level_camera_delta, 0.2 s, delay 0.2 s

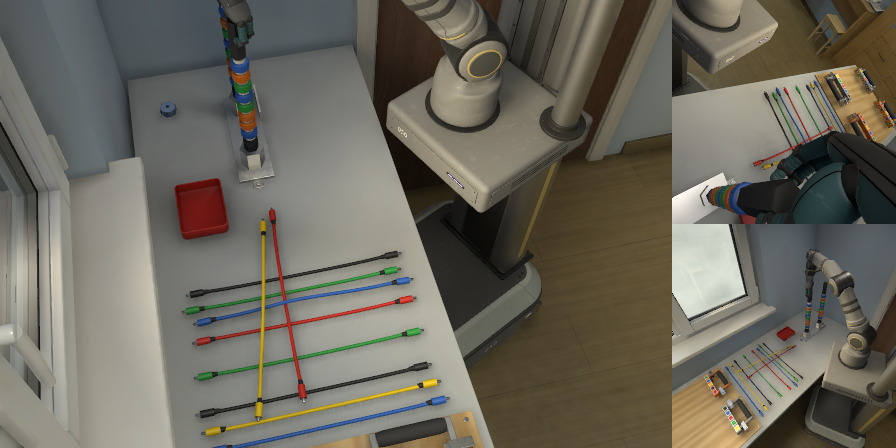R -184 951 1088, -18 94 29, 51 34 -79, 25, tips 13 21 104, 20 58 105, 5 58 105. Base. Camera 1344, 0 82 57, 100 0 0

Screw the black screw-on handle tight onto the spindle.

R497500499501616500485t502523493i498488497m499488496 B500500500
